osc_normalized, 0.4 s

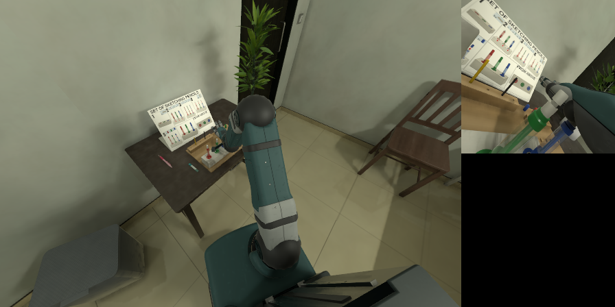R 694 -18 79, 47 1 -89, 88 -10 46, 29, tips 55 104 74, 27 143 97, 4 153 102. Base. Camera 12 148 729, 63 -21 -75, -32 -95 0

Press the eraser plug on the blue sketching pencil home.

[0.005, -0.009, 0.123, 0.000, 0.000, 0.000, 0.39, 0.000, 0.000, 0.000, 0.000, 0.000, 0.000, 0.000, 0.000, 0.000, 0.000, 0.000, 0.000]
